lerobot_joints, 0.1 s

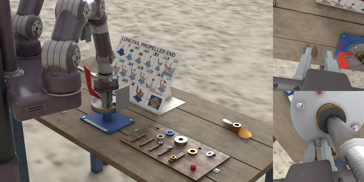R joints -44 43 41 74 0 21 -48, 350 95 105, 0 0 -100, 100 4 0, 13. L joints 33 30 8 102 0 40 -18, 401 414 307, 0 0 -100, 26 -96 0, 30. Torso joints 857. Base. Camera -368 -1420 945, 45 79 -42, 87 -50 0
{"right_j1.pos": -44.4, "right_j2.pos": 43.3, "right_j3.pos": 41.3, "right_j4.pos": 73.7, "right_j5.pos": 0.2, "right_j6.pos": 21.3, "right_j7.pos": -48.2, "right_grip.pos": 14, "left_j1.pos": 33.4, "left_j2.pos": 29.8, "left_j3.pos": 7.7, "left_j4.pos": 101.9, "left_j5.pos": 0.0, "left_j6.pos": 40.4, "left_j7.pos": -18.2, "left_grip.pos": 32, "t1.pos": 857.1, "forward.pos": 0.0, "left.pos": 0.0, "turn_left.pos": 0.0}

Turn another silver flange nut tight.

{"right_j1.pos": -45.0, "right_j2.pos": 43.1, "right_j3.pos": 41.4, "right_j4.pos": 74.1, "right_j5.pos": -0.1, "right_j6.pos": 21.0, "right_j7.pos": -17.3, "right_grip.pos": 0, "left_j1.pos": 33.3, "left_j2.pos": 29.9, "left_j3.pos": 7.7, "left_j4.pos": 101.8, "left_j5.pos": 0.0, "left_j6.pos": 40.4, "left_j7.pos": -18.1, "left_grip.pos": 32, "t1.pos": 857.1, "forward.pos": 0.0, "left.pos": 0.0, "turn_left.pos": 0.0}
